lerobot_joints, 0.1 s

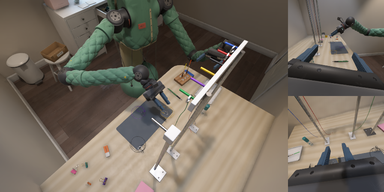R joints 63 66 -50 116 54 -60 -142, 838 -379 940, 82 17 -55, 20 -98 0, 38. L joints 42 14 -16 107 -86 72 -46, 774 1 978, 7 -100 -7, -98 -5 -21, 110. Torso joints 453. Camera 1077 -686 1590, -45 32 -83, 58 81 0
{"right_j1.pos": 62.7, "right_j2.pos": 66.0, "right_j3.pos": -50.1, "right_j4.pos": 116.0, "right_j5.pos": 53.7, "right_j6.pos": -60.4, "right_j7.pos": -142.5, "right_grip.pos": 34, "left_j1.pos": 41.8, "left_j2.pos": 14.5, "left_j3.pos": -16.0, "left_j4.pos": 106.6, "left_j5.pos": -85.8, "left_j6.pos": 72.0, "left_j7.pos": -46.1, "left_grip.pos": 100, "t1.pos": 453.2}

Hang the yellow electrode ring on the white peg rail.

{"right_j1.pos": 58.8, "right_j2.pos": 66.0, "right_j3.pos": -51.4, "right_j4.pos": 118.2, "right_j5.pos": 48.8, "right_j6.pos": -58.4, "right_j7.pos": -138.6, "right_grip.pos": 34, "left_j1.pos": 41.8, "left_j2.pos": 14.5, "left_j3.pos": -16.0, "left_j4.pos": 106.6, "left_j5.pos": -85.8, "left_j6.pos": 72.0, "left_j7.pos": -46.1, "left_grip.pos": 100, "t1.pos": 453.2}
